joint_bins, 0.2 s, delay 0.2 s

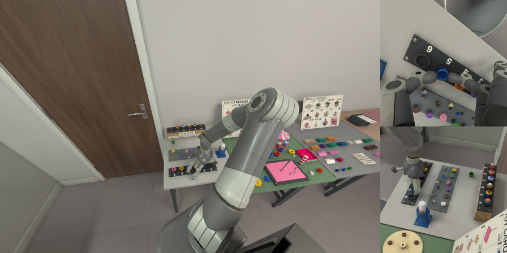R joints 78 38 46 131 -63 38 -95, 379 -235 29, 0 0 -100, -10 99 0, 22, tips 0 -26 158, 30 115 165, 0 19 160, -30 116 165. Torso joints 748. Camera 11 111 826, 64 -41 -66, -54 -84 0

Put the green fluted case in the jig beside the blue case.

120 129 132 118 135 138 128 74 128 124 128 128 132 124 128 134 128 128 132 124 128
